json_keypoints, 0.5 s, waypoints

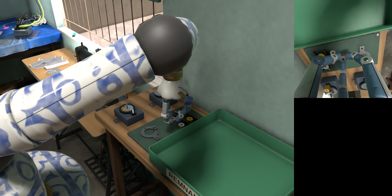R 569 53 59, 0 -1 -100, -68 73 -1, 14, tips 0 -14 146, 13 8 146, -14 7 146. Base. Camera 47 -451 588, 54 65 -53, 75 -66 -5
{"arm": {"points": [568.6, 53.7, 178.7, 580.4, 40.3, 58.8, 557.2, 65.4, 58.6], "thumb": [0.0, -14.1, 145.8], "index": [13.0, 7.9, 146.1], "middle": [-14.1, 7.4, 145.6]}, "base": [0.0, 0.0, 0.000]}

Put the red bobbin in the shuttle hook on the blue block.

{"arm": {"points": [540.2, 156.7, 194.8, 542.2, 146.7, 74.8, 538.8, 166.5, 74.8], "thumb": [0.0, -2.4, 139.9], "index": [-2.6, -1.7, 136.9], "middle": [0.3, -0.8, 137.6]}, "base": [0.0, 0.1, 0.000]}
